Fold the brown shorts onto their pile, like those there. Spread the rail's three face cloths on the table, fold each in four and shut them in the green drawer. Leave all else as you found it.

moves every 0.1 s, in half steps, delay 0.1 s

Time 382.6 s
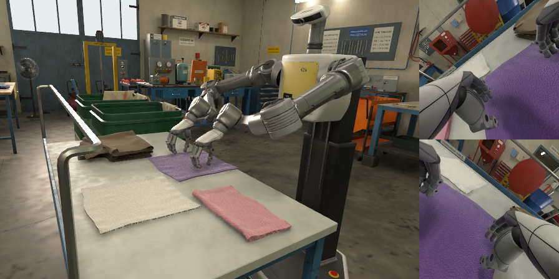C516 R469602560498600499417498444040t514523634i525579636m506579635r489580632e505539662 L498602519497600498583503556041t514478634i525421635m506420636r489421632e558539454

R503516499 L503516499499500502500
hold
hold
hold
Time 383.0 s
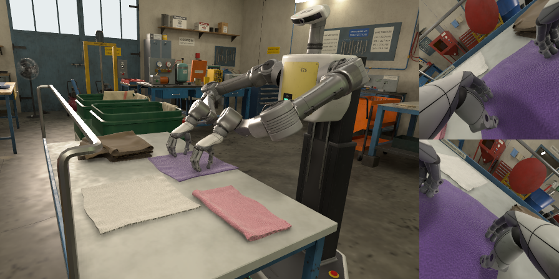C516 R470605560498600499417498444040t514523634i525579636m506579635r489580632e505541662 L498605519496600498583504556041t514478634i525421635m506420636r489421632e558540455

R503498499
R503502499 L503502499
R503506499
R502506501 L502502501
R502504501 L502502501
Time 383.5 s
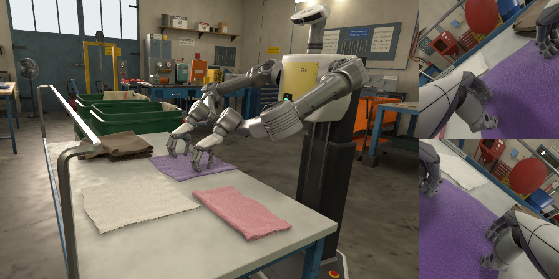C516 R470606560498600499417498444040t514523634i525579636m506579635r489580632e506541662 L498605519496600498583504556041t514478634i525421635m506420636r489421632e558540455

R502504501 L503506499
R503504499m500501500 L503506499
Rt500499500 L503506499
R500506500t500503500i500497500m500499500r500496500 L503506499t500499500m500501500r500503500
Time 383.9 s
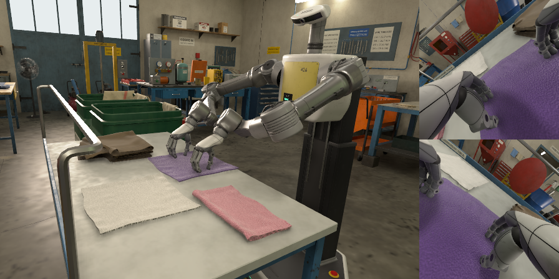C516 R470606560498600499417498444040t514523634i525580636m506579635r489580632e506542662 L498606519496600498583504556041t514477634i525421635m506420636r489421632e559541455

Rt501510499i500494499m500497500r500493500 Lt501492498i500504499m500503499r500506500
R502504501t501517497i499490498m500495499 Lt501484497i499509499m500505499
Rt502519496i499490498m500494499r500496500 L501506498t502479495i499511498m500506498
R503504499t501520494i499489497m500493498r500496500 Lt502474492i499515497m500508498
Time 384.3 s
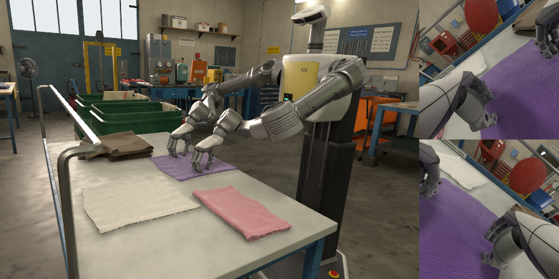C516 R469606560498600499417498444020t516536632i524571634m506574634r489573632e506542662 L498607519496600498583504556022t516465632i524428634m506425634r489426632e559541455

R503504499t500511497i500493499r500496500 Lt501478492i499514496m500509498r500503500
Rt499501500i500497500m500497500r500496500 Lt500491497i500508498m500506499r500504500
Rt498495502i500501501m500499501r500497500 L503502499t498502502i500502500m500502501r500505500
R504504501t498494502r500497500 L503504499t497506503i500500501r500504500
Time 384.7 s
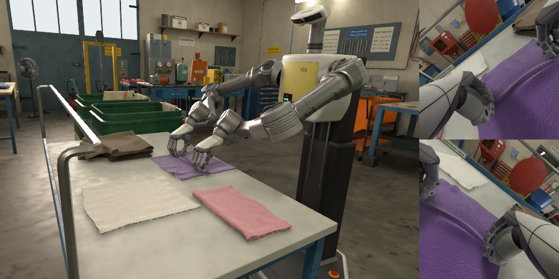C516 R469607560498600498417497444008t518543630i524566633m506570633r489569632e506542662 L498607519496600498583504556001t519451628i524435633m506432633r489430631e559541455

Rt498494502i501502501m500500501r500497500 Lt497508504i500499501r500504500
R503506499t498494502i501502501 L503506499t498508503m500499501r500503500
Rt498494502i501503501m500501501 Lt498507502i500498501r500503500
Lt498507502
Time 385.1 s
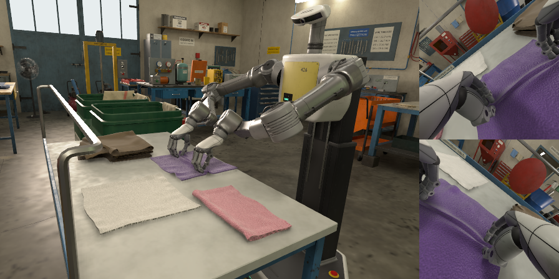C516 R469607560498600498417497444013t517538632i524566634m506569634r489566632e506542662 L497607519496600498583505556008t517458631i524435634m506433633r489435632e559542455

Rr500499500 Li501497501m500499501
Rt499495501i500502501 Lt498506502r499500500
R504506501t499494501i500503501m500502501r500502500 Lt498508502i501496501m500497501r500497500
Ri500504501r500504500 Lt498509503i500496502m500498502r500495500
Rt500501500i500501500m500501500r499500500 Lt498510503i500496502
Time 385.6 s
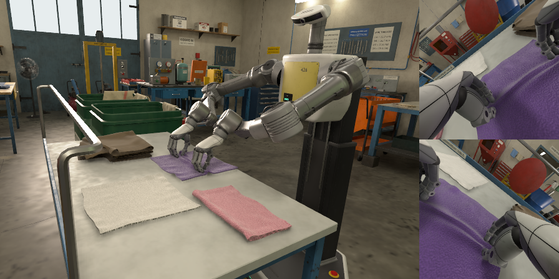C516 R469606560498600498417497444017t516536633i525568634m506569634r489567632e506542662 L497607519496600498583505556011t517460632i525434634m506432634r489434631e559542455

Rt500508498i500496499m500499500r500499500 L503506497t498511503
Rt501515496i499492498m500497499 Lt498511503i501497501
Rt502523491i499487496m500494498 L503506497t499504501i500501500m500502500r500502500
Rt502526489i498486495m500492498r500499500 Lt500496499i500504499m500501500r500506500
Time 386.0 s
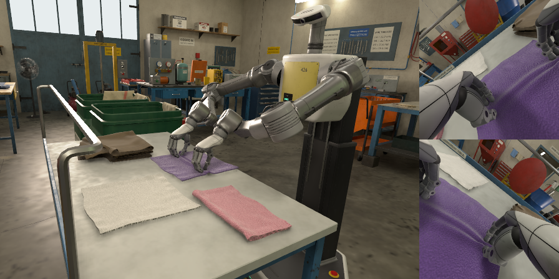C516 R469607560498600498417497444004t518545630i524564633m506567633r489566632e506542662 L497606519496600498583504556016t516464634i525432635m506432635r489431632e559541455

Rt501521491 L504506499t501488497i499508498m500503499r500506500
R504506499t501518492i499489497r500498500 Lt501485495i499509497m500504498
Rt502522489i499485495m500493498r500498500 L503504499t502479492i498512496m500506498r500502500
Rt502522489r500497500 Lt502478490i498513495m500507498r500502500
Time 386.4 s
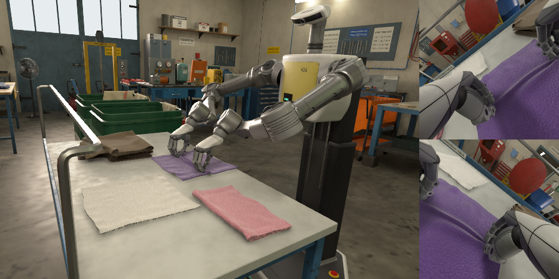C516 R469607560498600498417497444002t518547631i524564634m507565633r489565632e506542662 L498607519496600498583504556002t518455631i524438634m506436633r489437632e559542455

Rt502524488i498484494m499491498 L503504499t502475488i498515494m500507498
Rt502525487i497483494m499491497r500498500 Lt502474487i498517493m500507497r500502500
Rt502526487 L503506497t503474486m500507497
Rt503526486i498482493m500491496r500498500 Lt502475487r500502500
Rt503527486m500491497 Lt503474486i498518493m499508497
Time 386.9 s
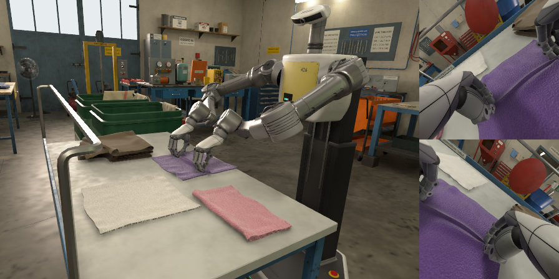C516 R469607560498600498417497444001t518547631i524564634m506564634r489561632e506542662 L498607519496600498583504556000t518454631i524438634m507438633r489440632e559542455

Rt503527486 Lt503474486i498519493
Rt503527486 Lt503473486
Rt503527486m500490496 Lt503473486i498519492m500508497r500501500
R504506501t503527486i497481493 Lt503472486
Rt503527486 L503506499t503472485i497519492m500508497r500501500
R504508499t503527486r500499500 Lt503472486r500501500
Rt503528485 Lt503472485
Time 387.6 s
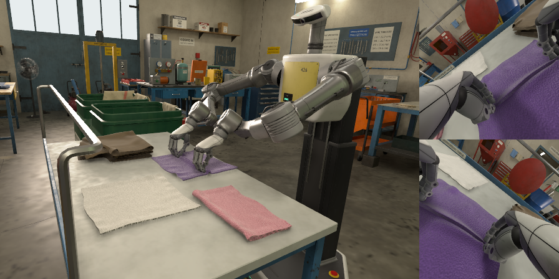C516 R469606560498600498417497444001t518546631i524563635m507564634r489560632e506542662 L498607519496600498583505556000t518454632i523438635m506439634r489442631e559542455

R504508501t503528485i498481492m499490496 Lt503472485
Rt503528485 Lt503471485i499520492m500508497r500501500
Rt503528485 Lt503471485
R504504499t503528485 L503502497501498498500t503471485
R506498500t503528485 L503496497499498496500t503471485i499521491m500509496
R506490500t503528485r500499500 L501488496t503470484r500501500
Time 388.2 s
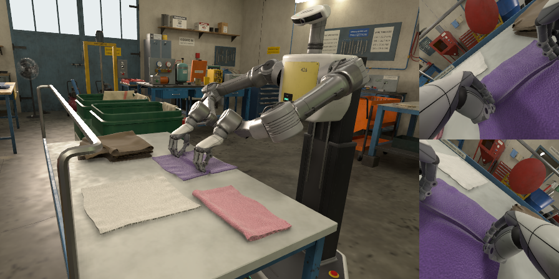C516 R469606560498600498417497444001t518546632i525563635m506564634r489560632e506542662 L498606519496600498583504556000t518454632i523438635m506439634r489443631e558541455

R506480500t503529485 L503478499501500496500t503470484
R504470499503500499500t503529485 L503470499t503471485i491517493m500510496r500502500
R504466499t503529485 L503466499501500498500t503472485i490515493
R504466499503500499500t503529485m500489496 L503468497501500498500t503472485i491516493
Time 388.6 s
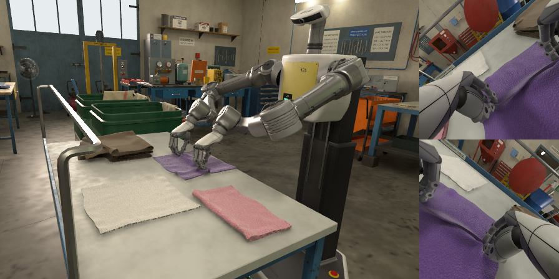C516 R470602560499600499417498444001t518547632i526563635m506564635r489559632e505539662 L498602519499600499583502556000t519451631i529441635m507440634r489444632e558539454

R504470499501498496500t503529485i496480492 L503470499t503472485i493521491r500501500e496480494
R505472498t503529485 L503472499501500498500t503472485i495522490m499511495e496480494
R503476499t503529485r500499500 L503476499501500498500t503472484e497486497
R503484499t503530484i497479491m499488495 L503484497t503471484m499512495r500501500e499492497
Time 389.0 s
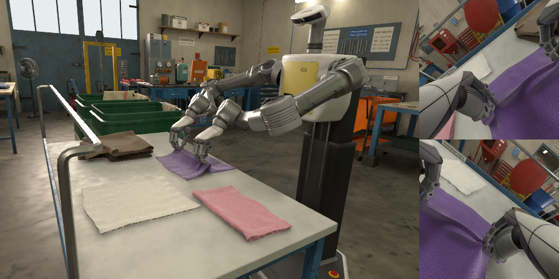C516 R470596560500600500418500443001t518546632i524563635m507563635r489559632e504535663 L498596519500600499583500556000t519450632i527441636m507440635r489445632e557535453

Rt503530484 Lt503471484e499494497
R503496499t503530484 L503498499t503473485i497523489
R502498501502502501500t503530484 Lt502475485
Rt503530484 Lt502476486
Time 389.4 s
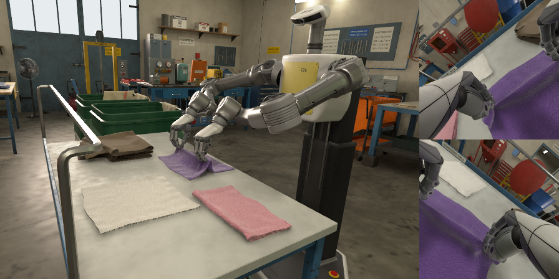C516 R470595560500600500418500443000t518546632i523563635m506562635r489558632e503535662 L498595519501600499583500556000t519446630i523439636m506440636r489446632e557534453

Rt503530484 Lt502476486
R503498499t503530484 Lt502476486
R503500499t503530484 L503502499t502476486
R502502501t503530484 L504506499501500503500t502476486
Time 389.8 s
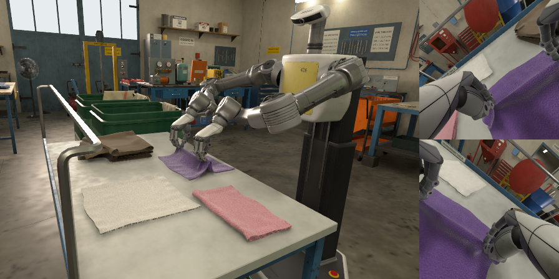C516 R470595560500600501417500444000t518546632i523563635m506562635r489558632e503535662 L498595519501600499583500556000t519446630i523439636m506440636r489446632e557535453

R502506501t503530484 L504510499501500504500t502476486
R502508501t503530484 L503514497t502476486
R503510499t503530484 L503514499t502479488i498522490m500511494r500499500
R503510499t503530484 L503514499t500493496i499512495m500505497r500495500
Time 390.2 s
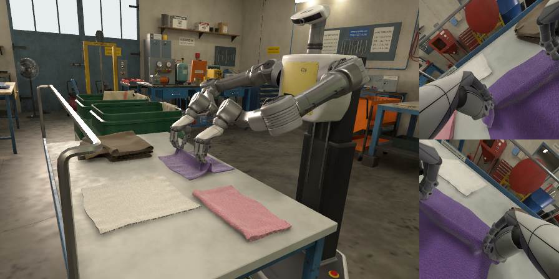C516 R470597560500600501417500444000t518546632i523563635m506562635r489558632e504536662 L498598519499600500583501556000t519446630i523439636m506440636r489446632e558537453

R502510501t503530484 L503510499t498509502i501504498m501500499r500492500
R502508501498500499500t503530484 L503508497t497518504i503496499m502494500r500492499
R502504501t503530484 L503506499i501498499m501497500r500495500
R502500501500500500500t503530484 L503504499t496520504i501495500m501493500r500494500
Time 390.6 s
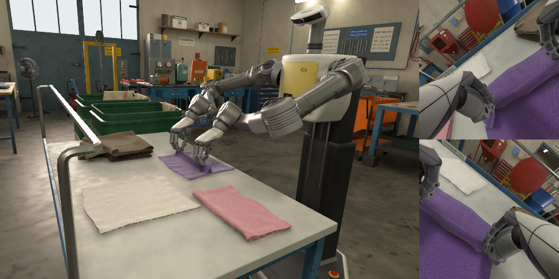C516 R470599560501600500417500444000t518546632i523563635m506562635r489558632e504537662 L498600519499600500583501556007t517459633i525436635m506436635r489438631e558538454

Rt503530484r500499500 L503504499t498511502m501496500
Rt503530484 Lt499506500i500494500m501493500r500494500
Rt503530484 L503504499t500503499i500491499m501490500r500492500
Rt503530484 L503508499t499505499i499488499m500487500r500490500
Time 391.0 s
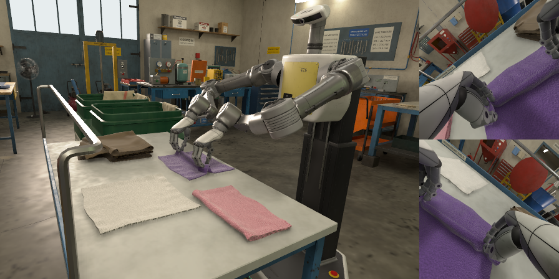C516 R470599560501600500417500444000t518546632i523563635m506562635r489557632e504537662 L498601519499600500583501556024t515470634i526429635m507429635r489431631e558539454

Rt503530484 L503512499t499505500i499489499m500488500
Rt503530484 L503514499i498493500m500491500
Rt503530484 L503514499
Rt503530484 L503514499i498500500m500499500
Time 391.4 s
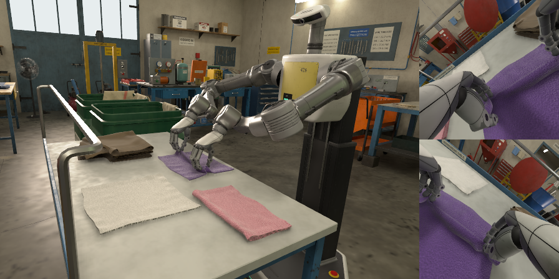C516 R470599560501600500417500444000t518546632i523563635m506562635r489557632e504537662 L498604519499600500583501556041t514475634i525417635m507417635r489423631e559540454

Rt503530484 L503510499i498502500m500501500
Rt503530484 L504508499i498503501m500502500
Rt503530484 Li499504501m501503500
Rt503530484 Li499505501m501503500
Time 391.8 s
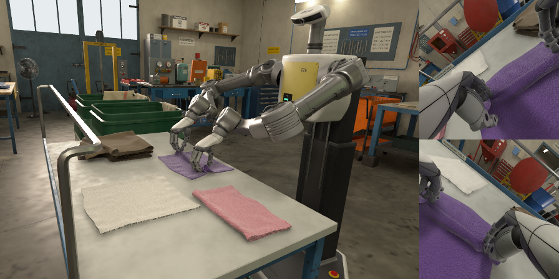C516 R470599560501600500417500444000t518546632i523563635m506562635r489557632e504537662 L498605519498600499583502556040t514475634i525419635m506419635r489423631e559541454

Rt503530484 Li499505500m501504500
Rt503530484 Li499504500
Rt503530484 Li499504500m501503500
Rt503530484
Rt503530484 L504500499
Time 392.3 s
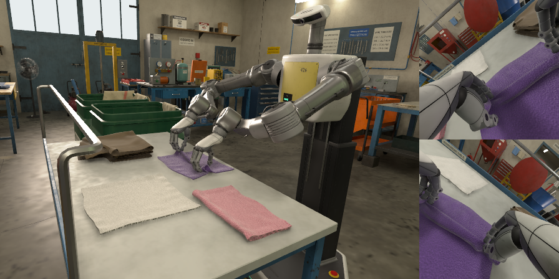C516 R470599560501600500417500444000t518546632i523563635m506562635r489557632e504537662 L498605519498600499583502556035t514475634i525424636m506424635r489423631e559541454

Rt503530484 L504494499e496490501
Rt503530484 L506488502
Rt503530484 L506482502
Rt503530484 L506478502i499500500
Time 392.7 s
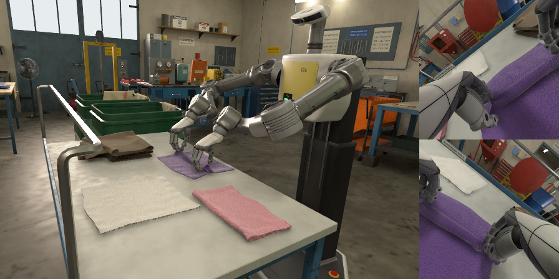C516 R470599560501600500417500444000t518546632i523563635m506562635r489557632e504537662 L498603519499600500583501556034t514475634i525425636m507424635r489423631e559540454

Rt503530484 L506476502
Rt503530484 L506478502
Rt503530484 L506482502498502499500
Rt504530484 L504488499i499499500m501499500
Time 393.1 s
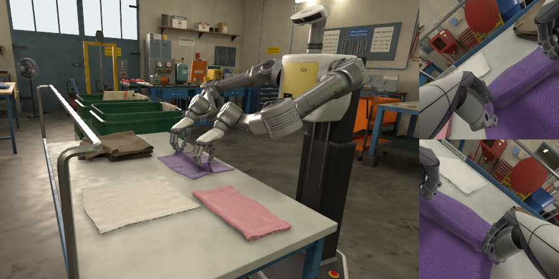C516 R470599560501600500417500444000t518546632i523563635m506562635r489557632e504537662 L499599520499600499583502556035t514475634i525425636m507424635r489423631e558538454

Rt504530484 L503494499500500500500
Rt504530484
Rt504530484
Rt504530484 Li499500499
Rt504530484
Rt504530484
Rt504530484
Rt504530484 L503500499
Rt504530484 Lm500501500
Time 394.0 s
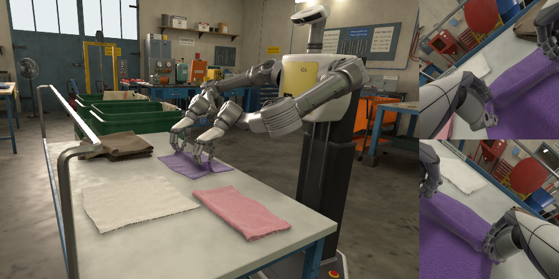C516 R470599560501600500417500444000t518546632i523563635m506562635r489557632e504537662 L499599520499600499583501556036t514475634i525423635m507423635r489423631e558538454

Rt504530484
Rt504530484
Rt504530484 Li499500501
Rt504530484 Li500500501
Rt504530484 Lt499504501i499495502m500504498r500501500
Rt504530484 Lt497514501i497483502m499518485r499512495
